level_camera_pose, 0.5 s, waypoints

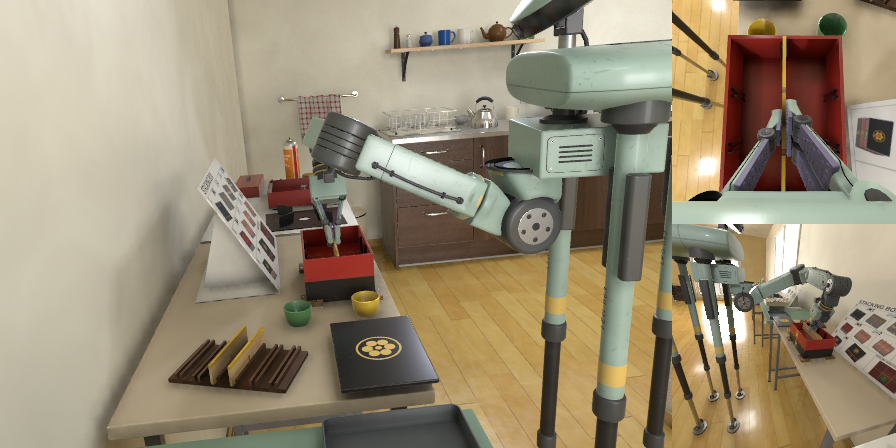R -32 379 1183, 5 87 -48, -100 1 -9, 3. Base. Camera 1290, -2 28 96, 100 7 0
R492595546505587452400501491003 B500500500

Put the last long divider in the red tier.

R492598546505587452400500490018
